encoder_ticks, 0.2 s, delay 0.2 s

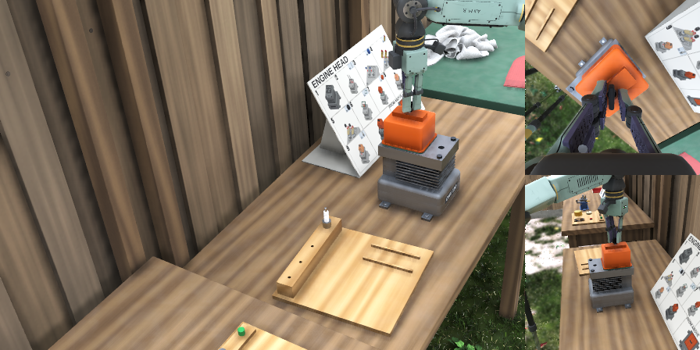R joints 53 121 -73 102 -56 98 166, 656 55 275, 0 0 -100, 94 -33 0, 17. Torso joints 618. Base. Camera -441 1065 1088, 73 -39 -56, -53 -84 -11
2651,3420,1221,3208,1411,3167,3931,17,618,0,0,2048

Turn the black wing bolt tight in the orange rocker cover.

2651,3419,1222,3208,1410,3167,3929,44,618,0,0,2048
